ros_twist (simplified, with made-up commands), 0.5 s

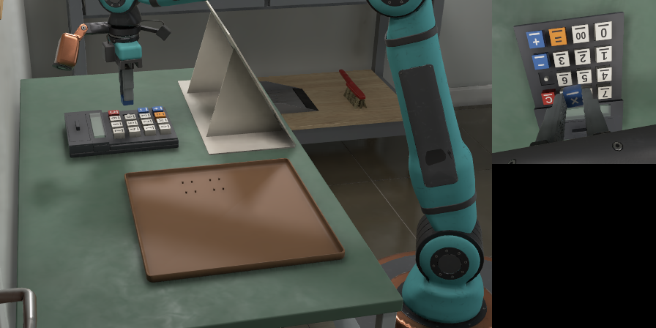R 720 -288 104, 0 0 -100, -15 99 0, 22. Base. Camera 822 1364 791, -19 -86 -46, -98 21 2

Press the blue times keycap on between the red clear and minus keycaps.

twist: {linear: {x: -0.007, y: -0.067, z: -0.058}, angular: {x: 0.00, y: 0.00, z: -0.14}}
gripper: {position: 0.000}
cmd_vel: {linear: {x: 0.000, y: 0.000}, angular: {z: 0.000}}
